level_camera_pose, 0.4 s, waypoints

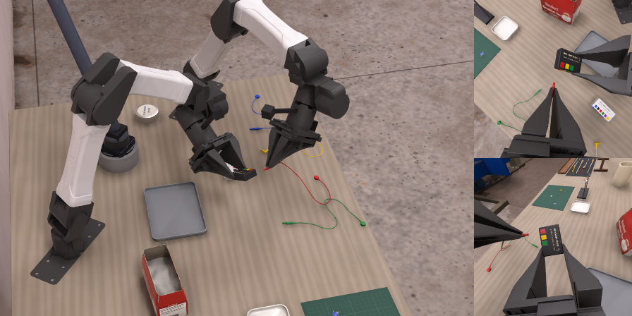R 1 1168 1278, 54 50 -68, -75 -8 -65, 34. L 74 1154 1289, -33 83 -45, -65 15 74, 5. Camera 1311, 0 66 75, 100 0 0
R500792569554550432425492435034 L519789572467583455435515574005

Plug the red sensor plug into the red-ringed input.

R500792569554550432425492435024 L515787571468584455434515574000
